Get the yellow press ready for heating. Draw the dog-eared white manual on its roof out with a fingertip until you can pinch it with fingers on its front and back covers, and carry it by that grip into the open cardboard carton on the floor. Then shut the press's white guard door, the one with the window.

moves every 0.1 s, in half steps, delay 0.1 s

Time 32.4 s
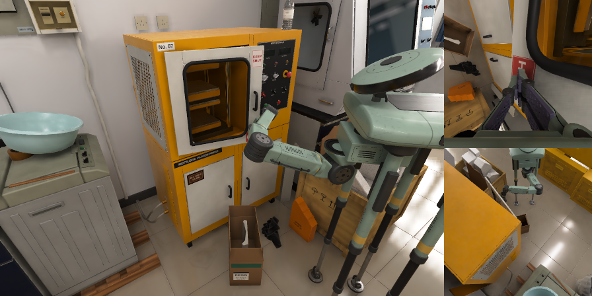C530 R545664570475580555467440572000e534616450

R476498558502494501500
R477498548501494502500
R478498542501494502500
R483500533
R486500527502496501500
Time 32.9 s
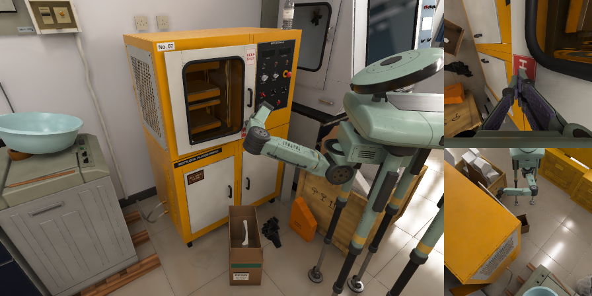C530 R541663582473579555464439570000e534616460

R490500522
R488500522500496500500
R488500522
R490500522499496502500
R494500513
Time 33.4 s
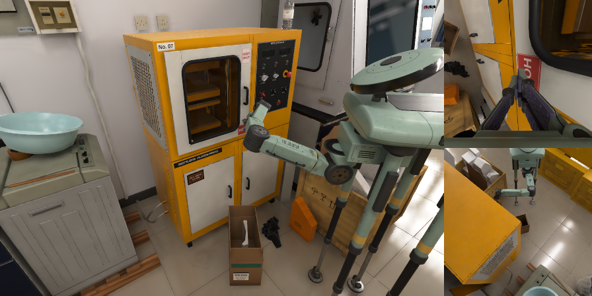C530 R538664588471579554462439569000e534617466

R499500504502500501500
hold
hold
R507496489500500500510
R517492476500500500517e494506482
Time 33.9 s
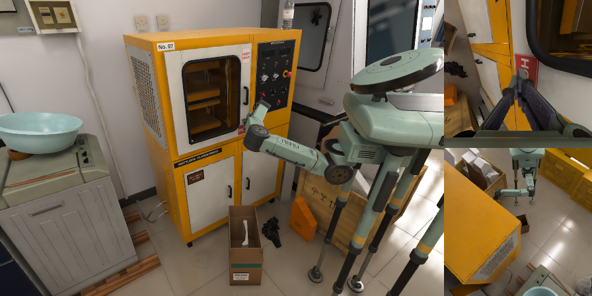C530 R537664589470579554462438569000e535617468

R525488459
R531486452498500499533
R532482451e492510467
R532480451498500499539e491518471
R529480452497500497500e496506470
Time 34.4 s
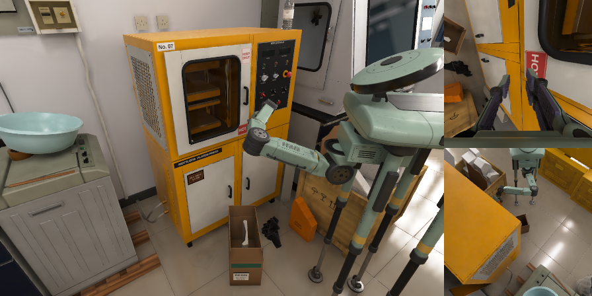C530 R545660578470579554462438569035e533617460

R529478452497500497540
R529476452497500497536
R529478454496500499540
R529476454496500499540
R528478456497500497540
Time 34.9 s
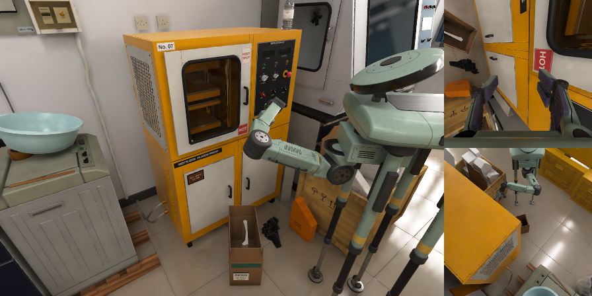C530 R552654565471580552461441570080e534616451

R525482461497500497536
R518486472496500499500
R510492484
hold
hold
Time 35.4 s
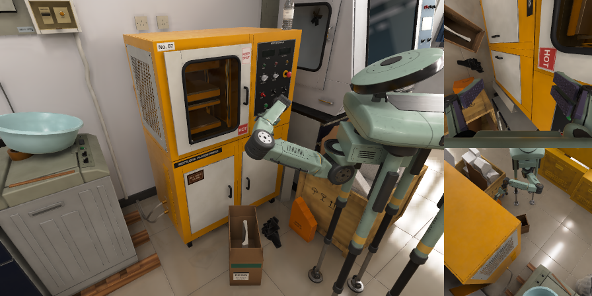C530 R557650557472582550460442572120e535613446

hold
hold
hold
hold
hold
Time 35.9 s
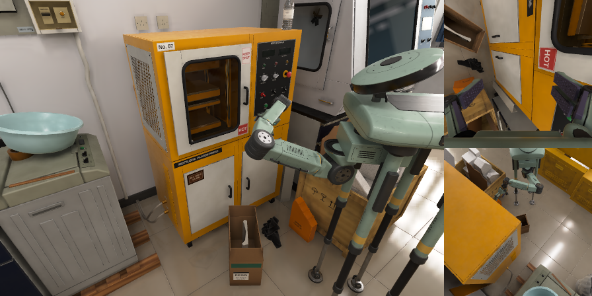C530 R557650557472582550460443572120e535613446

hold
hold
hold
hold
hold
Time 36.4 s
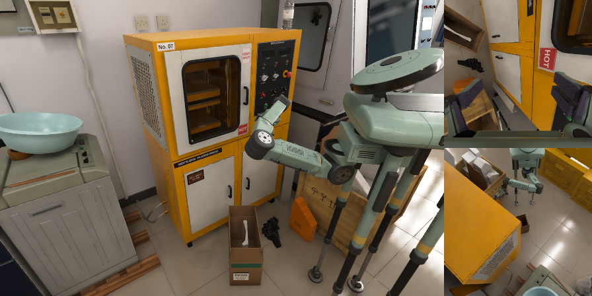C530 R557650557472582550460443572120e535613446

done
